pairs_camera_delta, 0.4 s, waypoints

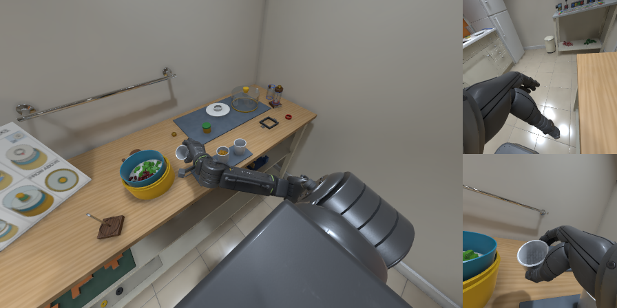R -182 -6 614, -59 18 79, -8 -98 16, 50, tips 12 7 105, 20 71 105, 5 70 106, -8 36 47, -18 35 43. L -461 356 268, -39 49 78, 24 -76 60, 81, tips 13 10 103, 18 -89 104, 3 -90 105, -11 -90 102, -24 -88 86. Base. Head -40 49. Camera 589, 0 -66 -75

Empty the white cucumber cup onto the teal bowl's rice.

R: position x=+39 y=+14 z=+19 rotation rx=-20.0 ry=-8.3 rz=+13.9 grip=-15 thumb thumb_x=+2 thumb_y=+22 thumb_z=-3 index index_x=+0 index_y=-11 index_z=-1 middle middle_x=+0 middle_y=-11 middle_z=-3 ring ring_x=+0 ring_y=-1 ring_z=+0 little little_x=+0 little_y=+0 little_z=+0 | L: position x=+0 y=+0 z=+0 thumb thumb_x=+0 thumb_y=+0 thumb_z=+0 | base forward=+0 left=+0 turn_left=+0.0
